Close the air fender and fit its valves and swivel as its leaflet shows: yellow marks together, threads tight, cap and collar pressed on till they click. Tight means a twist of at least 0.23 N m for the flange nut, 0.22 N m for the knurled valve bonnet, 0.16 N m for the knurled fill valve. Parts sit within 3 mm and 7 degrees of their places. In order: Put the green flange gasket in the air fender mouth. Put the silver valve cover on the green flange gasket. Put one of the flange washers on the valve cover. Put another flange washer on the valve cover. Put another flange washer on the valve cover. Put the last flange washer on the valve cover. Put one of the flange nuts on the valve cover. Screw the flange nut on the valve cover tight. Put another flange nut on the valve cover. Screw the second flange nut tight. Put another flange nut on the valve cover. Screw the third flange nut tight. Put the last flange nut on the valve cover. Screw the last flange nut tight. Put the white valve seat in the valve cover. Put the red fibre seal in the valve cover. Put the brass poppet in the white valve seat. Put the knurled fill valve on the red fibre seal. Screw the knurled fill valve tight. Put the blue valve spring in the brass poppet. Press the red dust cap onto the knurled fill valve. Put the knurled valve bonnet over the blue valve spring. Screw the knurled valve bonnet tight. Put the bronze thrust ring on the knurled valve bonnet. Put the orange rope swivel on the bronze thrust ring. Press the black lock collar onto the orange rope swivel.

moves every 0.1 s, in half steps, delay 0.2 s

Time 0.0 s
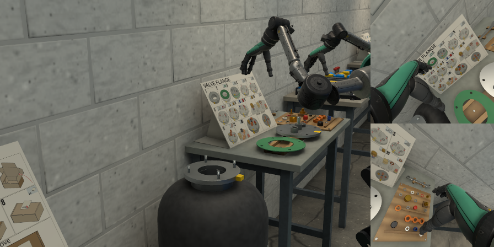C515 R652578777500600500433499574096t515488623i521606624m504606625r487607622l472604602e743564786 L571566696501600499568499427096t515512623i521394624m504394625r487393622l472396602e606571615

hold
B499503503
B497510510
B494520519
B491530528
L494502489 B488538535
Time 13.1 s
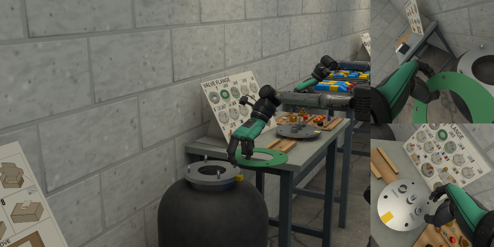C515 R628611738500600500402500518043t515518624i524576626m507577625r490540566l479539560e734574755 L541617578497600497578505563041t515481624i524425625m506425625r490457556l478458551e621562533

L443518531502500498500
L429524539502500498500e441472560
L420528543502500498500e441476572
R500500500 L420526543e441486580
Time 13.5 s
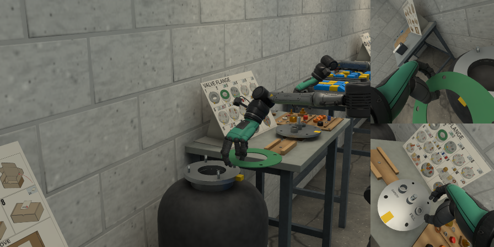C515 R629611738500600500402500518043t515518624i524576626m507577625r490540566l479539560e734574755 L534620581498600498578503563041t515481624i524425625m506425625r490457556l478458551e616560538

L435526538502500498500e456496569
L451516529
L470510518
L482506511502500502500
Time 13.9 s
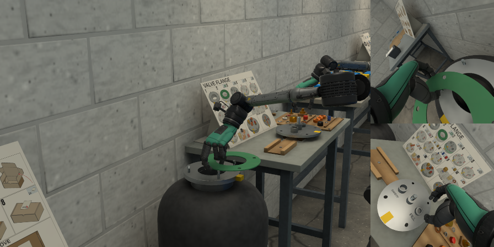C515 R628611738500600500402500518043t515518624i524576626m507577625r490540566l479539560e734573755 L519626590499600499578501563041t515481624i524425625m506425625r490457556l478458551e604557553

L491502504
L496502501
L498500502
hold
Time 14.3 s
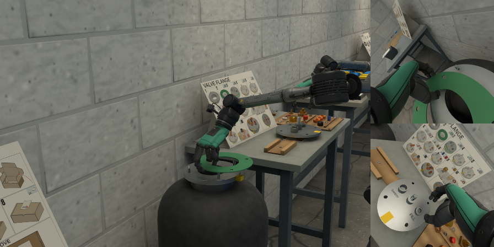C515 R628611738500600500402500518043t515518624i524576626m507577625r490540566l479539560e734574755 L514627593499600499578501563041t515481624i524425625m506425625r490457556l478458551e601558559

L500498502
hold
hold
hold
hold
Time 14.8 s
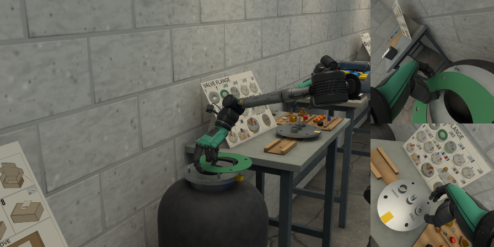C515 R628611738500600500402500518043t515518624i524576626m507577625r490540566l479539560e734574755 L514628593498600500578502563041t515481624i524425625m506425625r490457556l478458551e601558559

L484498511
L465498522
L456498528500502500500
L458500524
L472506517
